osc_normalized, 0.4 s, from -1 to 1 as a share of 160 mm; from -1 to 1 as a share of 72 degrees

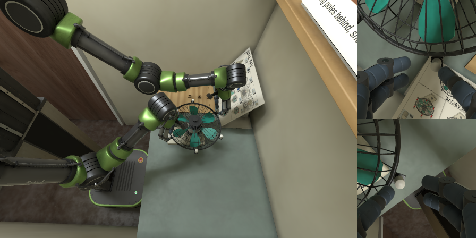R 440 40 207, -13 -25 -96, -44 -86 28, 33, tips 0 -35 150, 12 15 146, -12 15 146. L 702 189 206, 10 -26 -96, -37 89 -28, 33, tips 0 35 150, 12 -15 146, -12 -15 147. Base. Camera 498 -269 877, -1 51 -86, 100 3 0

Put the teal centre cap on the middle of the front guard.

[-0.005, 0.002, 0.002, 0.000, 0.000, 0.000, 0.77, 0.000, 0.112, -0.023, 0.000, 0.000, 0.000, 0.000, 0.000, 0.000, -0.002, 0.004, 0.005, 0.000, 0.000, 0.000, 0.77, 0.000, -0.121, -0.030, 0.000, 0.000, 0.000, 0.000, 0.000, 0.000, 0.000, 0.003, 0.000]
